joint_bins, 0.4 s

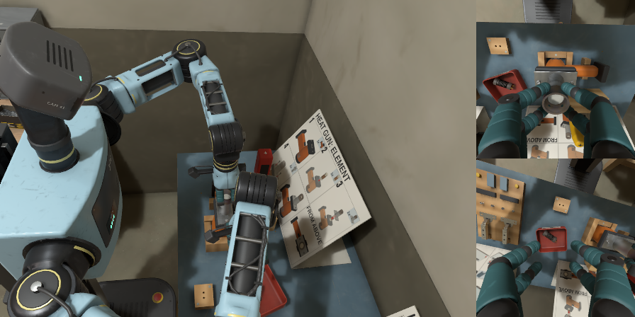R joints 93 40 -76 113 98 -104 -31, 406 -114 259, 1 0 -100, -27 96 0, 43, tips 19 -30 131, 19 30 131, -19 30 131, -19 -30 131. L joints 103 36 -95 119 97 -87 -6, 388 77 207, 7 0 -100, -1 100 0, 14, tips 19 15 130, 19 -15 130, -19 -15 130, -19 15 130. Torso joints 735. Base. Camera 291 -455 946, 14 66 -73, 99 -12 9

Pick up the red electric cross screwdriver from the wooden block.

128 128 128 128 128 128 128 100 128 128 128 128 128 128 128 128 128 128 128 128 127 128 127 129 126 129 129 0 128 128 128 128 128 128 128 128 128 128 128 128 128 128 128 128
